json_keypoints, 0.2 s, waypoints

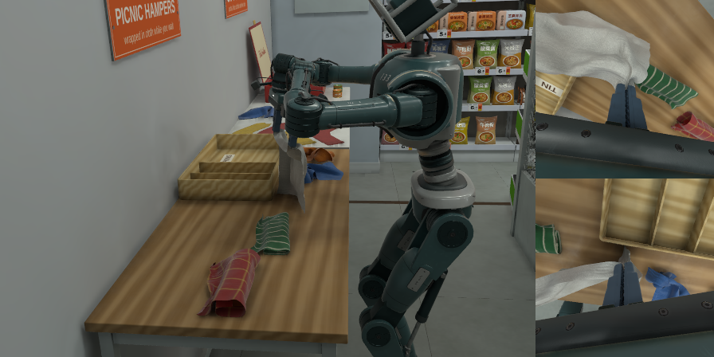R 459 -98 235, 17 1 -99, 38 -92 6, 2. L 391 62 232, 17 0 -99, -38 92 -6, 2. Base. Camera 226 1697 706, 14 -93 -34, -99 -13 -4
{"right": {"points": [439.1, -99.0, 353.3, 455.0, -87.7, 234.4, 463.4, -107.9, 235.6]}, "left": {"points": [371.0, 61.8, 350.3, 386.8, 72.0, 231.3, 395.2, 51.7, 232.7]}, "base": [0.0, 0.0, 0.000]}

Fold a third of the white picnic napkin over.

{"right": {"points": [423.3, -111.3, 371.6, 444.1, -100.5, 253.5, 449.1, -119.9, 254.3]}, "left": {"points": [379.7, 56.7, 369.6, 400.1, 69.8, 251.4, 406.4, 45.3, 252.5]}}
